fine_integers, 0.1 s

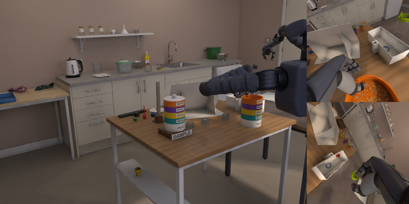R 561 -164 423, 18 -29 -94, 85 53 0, 14, tips 15 26 124, 15 67 126, 6 43 74, -10 41 66, -21 39 60. L 475 79 196, -2 -37 -93, -95 -29 13, 33, tips 15 -23 125, 21 -71 125, 4 -70 126, -12 -72 122, -28 -73 109. Base. Camera -1075 1116 654, 93 -24 -26, -26 -97 -4
56067,-16437,42262,13740,24714,-2485,1383,1489,2626,12445,1527,6703,12576,633,4315,7412,-970,4053,6566,-2143,3905,5969,47549,7932,19626,22781,-16489,2881,3274,1546,-2291,12455,2098,-7080,12520,376,-7050,12552,-1246,-7160,12155,-2783,-7295,10911,0,0,0

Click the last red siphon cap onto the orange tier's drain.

56053,-16456,42228,13746,24715,-2488,1396,1475,2637,12445,1516,6671,12573,664,4335,7376,-977,4056,6497,-2106,3913,5902,48039,7778,22411,22770,-16501,2863,3283,1543,-2304,12456,2094,-7072,12521,372,-7069,12558,-1243,-7167,12152,-2764,-7270,10900,-1,1,0
